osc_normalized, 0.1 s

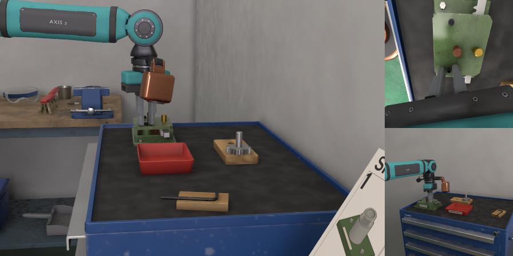R 690 -125 1018, 0 0 -100, 99 16 0, 16. Camera 494 -1310 1277, 25 94 -23, 97 -25 1

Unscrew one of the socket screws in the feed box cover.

[0.000, 0.003, 0.001, 0.000, 0.000, -0.335, 0.70]
